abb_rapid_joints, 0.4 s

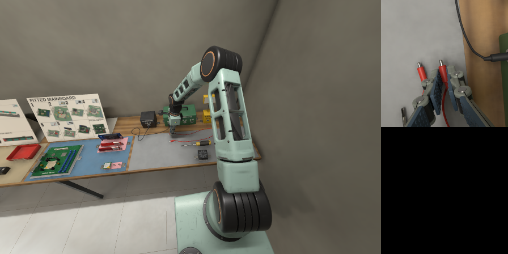R joints 6 54 25 95 -15 34 -73, 543 165 51, -1 20 -98, 100 8 1, 10. Torso joints 421. Camera -4 123 751, 63 -10 -77, -16 -99 0
MoveAbsJ [6.0,54.0,24.9,94.7,-15.4,33.6,-72.9], vmax, fine, tool0;
g_MoveTo 10.4;
Set_torso [421.1];

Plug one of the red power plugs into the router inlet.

MoveAbsJ [13.7,47.6,22.7,100.9,-10.4,31.1,-66.9], vmax, fine, tool0;
g_MoveTo 0.0;
